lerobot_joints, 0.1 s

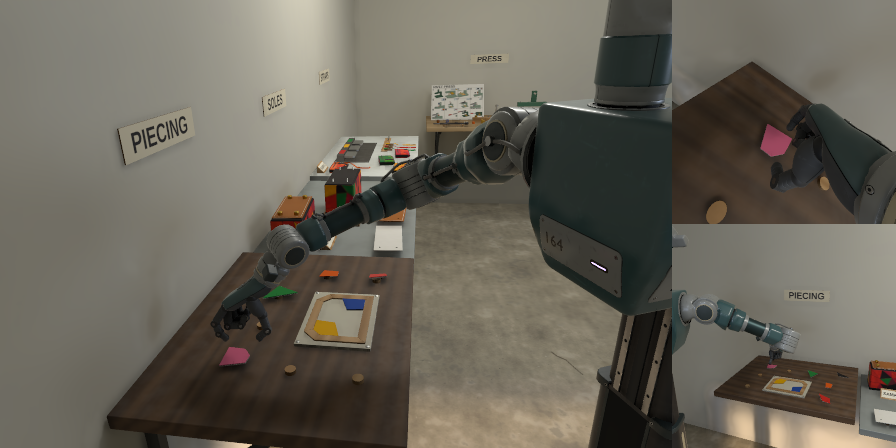R joints 6 66 -23 92 51 -39 40, 514 -413 870, 5 19 -98, 96 -29 -1, 37, tips 15 11 113, 15 83 114, 7 43 74, -10 40 66, -21 39 59. Torso joints 794. Base. Camera 502 441 1446, -21 -91 -36, -97 24 -4
{"j1.pos": 6.0, "j2.pos": 65.6, "j3.pos": -23.2, "j4.pos": 91.7, "j5.pos": 50.9, "j6.pos": -39.1, "j7.pos": 39.5, "grip.pos": 38, "thumb_x.pos": 14.8, "thumb_y.pos": 11.3, "thumb_z.pos": 113.2, "index_x.pos": 14.6, "index_y.pos": 83.1, "index_z.pos": 113.9, "middle_x.pos": 6.6, "middle_y.pos": 43.4, "middle_z.pos": 73.8, "ring_x.pos": -9.5, "ring_y.pos": 40.1, "ring_z.pos": 65.7, "little_x.pos": -21.1, "little_y.pos": 39.1, "little_z.pos": 59.4, "t1.pos": 793.7, "forward.pos": 0.0, "left.pos": 0.0, "turn_left.pos": 0.0}

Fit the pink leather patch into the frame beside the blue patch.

{"j1.pos": 8.3, "j2.pos": 60.0, "j3.pos": -22.6, "j4.pos": 90.2, "j5.pos": 40.4, "j6.pos": -44.3, "j7.pos": 48.5, "grip.pos": 38, "thumb_x.pos": 14.9, "thumb_y.pos": 11.3, "thumb_z.pos": 113.3, "index_x.pos": 14.7, "index_y.pos": 83.1, "index_z.pos": 114.0, "middle_x.pos": 6.6, "middle_y.pos": 43.5, "middle_z.pos": 73.7, "ring_x.pos": -9.6, "ring_y.pos": 40.0, "ring_z.pos": 65.7, "little_x.pos": -20.9, "little_y.pos": 39.0, "little_z.pos": 59.3, "t1.pos": 793.8, "forward.pos": 0.1, "left.pos": 0.1, "turn_left.pos": 0.0}
